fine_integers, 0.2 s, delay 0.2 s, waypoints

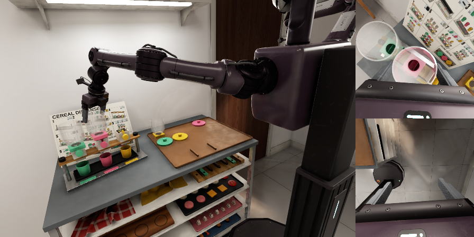R 361 -468 1210, 0 0 -100, 7 -100 0, 110. L 543 689 1091, 32 27 -91, 64 -77 0, 93. Base. Camera -354 678 1355, 84 -40 -36, -45 -89 -8
36102,-46776,121039,31392,1064,14,11000,54288,68876,109079,-27561,-10034,-6091,9273,0,0,0

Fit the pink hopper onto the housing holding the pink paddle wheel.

36099,-46842,121022,31380,1036,-18,11000,54418,68670,109104,-27561,-10041,-6085,8837,-10,-27,2
